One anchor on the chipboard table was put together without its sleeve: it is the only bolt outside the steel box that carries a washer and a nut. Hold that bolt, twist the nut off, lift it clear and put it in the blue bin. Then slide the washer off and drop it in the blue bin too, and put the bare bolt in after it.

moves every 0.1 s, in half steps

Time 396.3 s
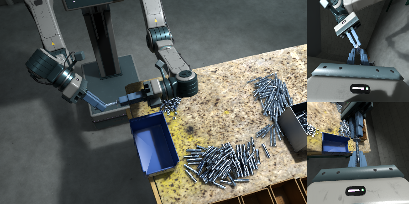C561 R464682347574558466516436425008e406718423 L476680352404508474499595531015e508711448

L499496504640490543500
L499496504640490543500
L498496503640490543500
L498496503640488543500
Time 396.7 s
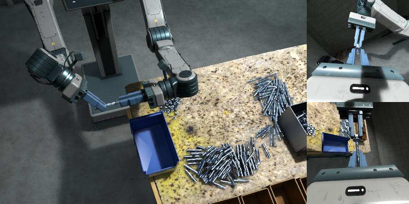C561 R464682347574558466516436425008e406718423 L476680352404507474482553583015e508711448

L499496502640488543500
L499496502640488543500
L500496503634488541510
L500496503597492530508
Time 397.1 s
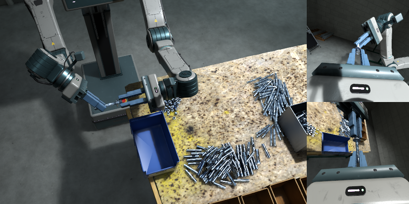C561 R464682347574558466516436425008e406718423 L476680352404507474473467590015e508711448

L500496503557494517500
hold
hold
hold
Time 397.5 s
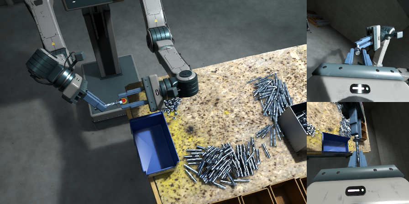C561 R464682347573559466516436425008e406718423 L476680352404507473474444579025e509711448

L498498503
hold
hold
hold
hold
